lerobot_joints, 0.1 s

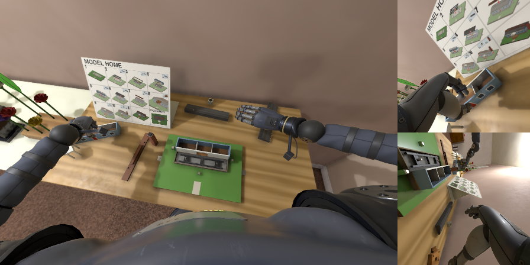R joints 21 82 -60 117 -136 -7 149, 468 -279 952, 73 5 -68, 17 95 25, 96, tips 15 -17 120, 21 110 121, 4 112 122, -13 112 119, -28 109 99. L joints 10 57 -26 101 17 -54 41, 533 432 879, 10 24 -97, -99 -11 -13, 18, tips 15 -30 124, 23 -63 125, 6 -63 125, -10 -40 66, -21 -39 59. Torso joints 784. Base. Camera 117 -8 1479, 51 -6 -86, -12 -99 0
{"right_j1.pos": 21.3, "right_j2.pos": 81.9, "right_j3.pos": -59.9, "right_j4.pos": 116.9, "right_j5.pos": -135.5, "right_j6.pos": -6.5, "right_j7.pos": 149.4, "right_grip.pos": 100, "right_thumb_x.pos": 14.9, "right_thumb_y.pos": -16.8, "right_thumb_z.pos": 120.2, "right_index_x.pos": 21.1, "right_index_y.pos": 110.4, "right_index_z.pos": 121.3, "right_middle_x.pos": 3.6, "right_middle_y.pos": 111.6, "right_middle_z.pos": 122.4, "right_ring_x.pos": -12.5, "right_ring_y.pos": 111.8, "right_ring_z.pos": 118.6, "right_little_x.pos": -27.9, "right_little_y.pos": 109.3, "right_little_z.pos": 98.9, "left_j1.pos": 9.7, "left_j2.pos": 56.6, "left_j3.pos": -26.1, "left_j4.pos": 100.7, "left_j5.pos": 16.7, "left_j6.pos": -53.9, "left_j7.pos": 40.7, "left_grip.pos": 19, "left_thumb_x.pos": 15.1, "left_thumb_y.pos": -30.0, "left_thumb_z.pos": 124.4, "left_index_x.pos": 23.4, "left_index_y.pos": -63.2, "left_index_z.pos": 125.1, "left_middle_x.pos": 6.1, "left_middle_y.pos": -63.2, "left_middle_z.pos": 125.1, "left_ring_x.pos": -9.8, "left_ring_y.pos": -39.9, "left_ring_z.pos": 66.2, "left_little_x.pos": -20.7, "left_little_y.pos": -38.9, "left_little_z.pos": 59.4, "t1.pos": 784.2, "forward.pos": 0.0, "left.pos": 0.0, "turn_left.pos": 0.0}

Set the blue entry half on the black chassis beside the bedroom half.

{"right_j1.pos": 21.3, "right_j2.pos": 81.9, "right_j3.pos": -59.9, "right_j4.pos": 116.9, "right_j5.pos": -135.5, "right_j6.pos": -6.6, "right_j7.pos": 149.4, "right_grip.pos": 100, "right_thumb_x.pos": 15.6, "right_thumb_y.pos": -17.6, "right_thumb_z.pos": 120.6, "right_index_x.pos": 21.1, "right_index_y.pos": 110.4, "right_index_z.pos": 121.3, "right_middle_x.pos": 3.6, "right_middle_y.pos": 111.6, "right_middle_z.pos": 122.3, "right_ring_x.pos": -12.5, "right_ring_y.pos": 111.8, "right_ring_z.pos": 118.5, "right_little_x.pos": -27.8, "right_little_y.pos": 109.5, "right_little_z.pos": 99.1, "left_j1.pos": 10.5, "left_j2.pos": 55.9, "left_j3.pos": -26.1, "left_j4.pos": 96.6, "left_j5.pos": 14.1, "left_j6.pos": -52.5, "left_j7.pos": 39.9, "left_grip.pos": 19, "left_thumb_x.pos": 14.5, "left_thumb_y.pos": -29.8, "left_thumb_z.pos": 124.2, "left_index_x.pos": 23.4, "left_index_y.pos": -63.3, "left_index_z.pos": 125.1, "left_middle_x.pos": 6.1, "left_middle_y.pos": -63.2, "left_middle_z.pos": 125.1, "left_ring_x.pos": -9.8, "left_ring_y.pos": -39.9, "left_ring_z.pos": 66.4, "left_little_x.pos": -20.4, "left_little_y.pos": -38.9, "left_little_z.pos": 59.3, "t1.pos": 784.2, "forward.pos": 0.0, "left.pos": 0.0, "turn_left.pos": 0.0}
